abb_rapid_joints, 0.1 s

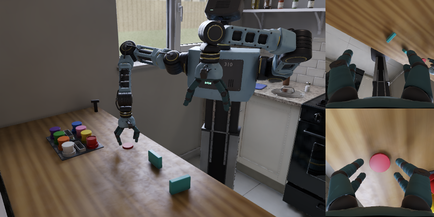R joints 49 108 -92 128 72 -51 73, 248 -427 41, 0 0 -100, 69 -72 0, 68, tips 18 -42 131, 19 42 131, -19 42 131, -19 -42 131. L joints 118 13 -97 73 -64 98 -29, 485 19 378, 0 0 -100, 0 -100 0, 112, tips 19 66 131, 19 -66 131, -19 -66 131, -19 66 131. Torso joints 815. Base. Camera 1255 165 648, -87 -34 -35, -36 93 0
T_ROB_R: MoveAbsJ [49.3,107.8,-91.6,128.3,71.8,-51.0,73.3], vmax, fine, tool0;
T_ROB_R: g_MoveTo 67.6;
T_ROB_R: Set_thumb [18.2,-41.9,131.0];
T_ROB_R: Set_index [18.6,41.9,131.0];
T_ROB_R: Set_middle [-18.6,42.0,131.2];
T_ROB_R: Set_ring [-18.6,-41.8,130.8];
T_ROB_L: MoveAbsJ [117.6,12.7,-96.5,73.3,-64.2,97.5,-29.3], vmax, fine, tool0;
T_ROB_L: g_MoveTo 111.7;
T_ROB_L: Set_thumb [18.6,66.1,131.0];
T_ROB_L: Set_index [18.6,-66.1,131.0];
T_ROB_L: Set_middle [-18.6,-66.1,131.0];
T_ROB_L: Set_ring [-18.6,66.1,131.0];
Set_torso [815.0];
Set_base [0.0,0.0,0.0];

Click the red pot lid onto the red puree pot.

T_ROB_R: MoveAbsJ [48.7,106.3,-92.5,127.0,70.6,-49.8,74.0], vmax, fine, tool0;
T_ROB_R: g_MoveTo 61.7;
T_ROB_R: Set_thumb [18.2,-36.9,131.0];
T_ROB_R: Set_index [18.6,36.9,131.0];
T_ROB_R: Set_middle [-18.6,37.0,131.2];
T_ROB_R: Set_ring [-18.6,-35.8,130.8];
T_ROB_L: MoveAbsJ [117.6,12.6,-96.5,73.1,-64.2,97.6,-29.4], vmax, fine, tool0;
Set_base [0.1,0.0,0.0];
